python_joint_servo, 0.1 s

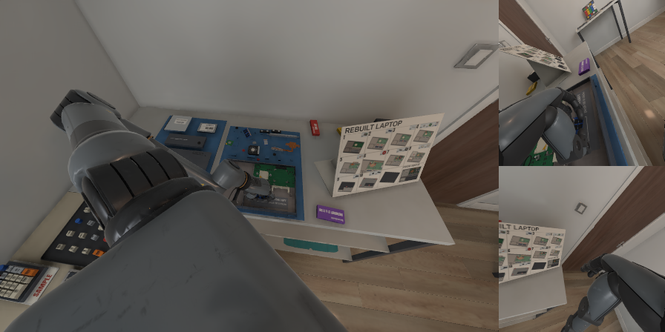R joints 59 74 -26 98 -108 87 -149, 582 -242 429, 0 0 -100, 100 0 0, 96, tips 17 -13 122, 29 106 123, 6 107 125, -18 107 121. L joints -20 87 -44 133 -10 -20 62, 319 228 36, 2 -3 -100, -82 57 -3, 7, tips 18 -30 108, 25 -63 109, 6 -43 75, -13 -40 67. Torso joints 737. Base. Head 48 55. Camera 99 53 662, 39 43 -82, 74 -68 0
right.servo_j([1.028, 1.299, -0.458, 1.716, -1.879, 1.527, -2.592])
right.gripper.move(0.096)
right.move_thumb(0.017, -0.013, 0.122)
right.move_index(0.029, 0.106, 0.123)
right.move_middle(0.006, 0.107, 0.125)
right.move_ring(-0.018, 0.107, 0.121)
left.servo_j([-0.357, 1.519, -0.765, 2.327, -0.169, -0.352, 1.088])
left.gripper.move(0.007)
left.move_thumb(0.018, -0.030, 0.108)
left.move_index(0.025, -0.063, 0.109)
left.move_middle(0.006, -0.043, 0.075)
left.move_ring(-0.013, -0.040, 0.067)
torso.move(0.737)
base.move(0.000, 0.000, 0.000)
head.move(0.829, 0.954)

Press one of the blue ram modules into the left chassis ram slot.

left.servo_j([-0.339, 1.519, -0.783, 2.321, -0.159, -0.345, 1.073])
left.move_ring(-0.013, -0.039, 0.067)
head.move(0.828, 0.954)
